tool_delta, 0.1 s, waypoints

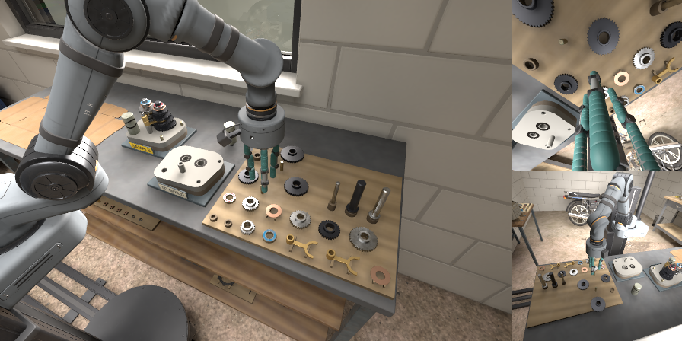R -2 481 456, -1 100 -1, 90 0 -43, 48. Base. Camera 557, -3 70 71, 100 4 0

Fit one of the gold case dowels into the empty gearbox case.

R501498507500501500474
